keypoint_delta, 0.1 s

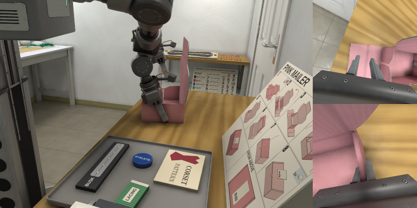R 40 359 826, 41 91 -1, -3 0 -100, 9. L 58 290 1192, 36 89 -27, -12 -24 -96, 30. Base. Camera 383, 1 35 94, 100 -3 0

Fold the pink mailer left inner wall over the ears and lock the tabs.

R499501498503498493504499510 L502506512501505522494492464 B500500500
